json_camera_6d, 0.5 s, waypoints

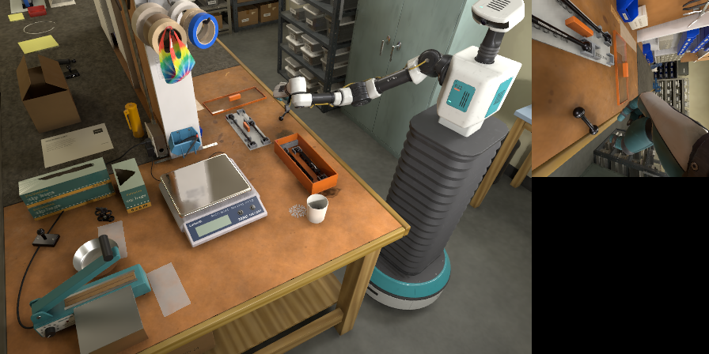R 92 -384 1874, 27 19 94, -90 -29 32, 16, tips 15 25 125, 15 69 126, 6 43 74, -10 40 66, -21 39 59. Base. Camera 1120, 0 -72 -69
{"arm": {"position": [0.092, -0.384, 1.874], "rotation": [-0.331, 0.939, -0.098, -0.905, -0.286, 0.315], "gripper": 0.016, "thumb": [0.015, 0.025, 0.125], "index": [0.015, 0.069, 0.126], "middle": [0.006, 0.043, 0.074], "ring": [-0.010, 0.040, 0.066], "little": [-0.021, 0.039, 0.059]}, "base": [0.000, 0.000, 0.000]}

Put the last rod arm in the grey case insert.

{"arm": {"position": [0.093, -0.323, 1.938], "rotation": [-0.338, 0.937, -0.092, -0.905, -0.297, 0.305], "gripper": 0.016, "thumb": [0.015, 0.024, 0.125], "index": [0.015, 0.070, 0.126], "middle": [0.006, 0.044, 0.074], "ring": [-0.010, 0.040, 0.066], "little": [-0.021, 0.039, 0.059]}, "base": [0.000, 0.000, 0.000]}
